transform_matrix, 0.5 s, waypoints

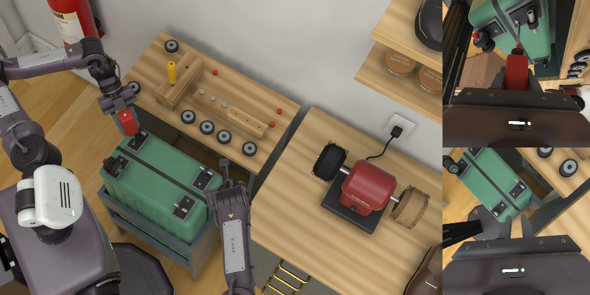R 476 -7 975, 2 42 -91, 98 -18 -7, 20. L 345 335 937, 1 -67 -74, 100 -2 4, 42. Base. Camera 188 -439 2448, 23 34 -91, 87 -49 3
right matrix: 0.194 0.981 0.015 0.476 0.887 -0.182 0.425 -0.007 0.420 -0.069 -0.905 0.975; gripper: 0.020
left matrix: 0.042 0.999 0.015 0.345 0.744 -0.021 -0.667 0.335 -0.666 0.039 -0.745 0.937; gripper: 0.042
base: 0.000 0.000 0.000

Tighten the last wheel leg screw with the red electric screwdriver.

right matrix: 0.190 0.982 0.012 0.476 0.888 -0.178 0.425 -0.008 0.419 -0.070 -0.905 0.975
left matrix: 0.036 0.999 0.011 0.345 0.744 -0.019 -0.668 0.335 -0.667 0.033 -0.744 0.933; gripper: 0.032
base: 0.000 0.000 -0.001
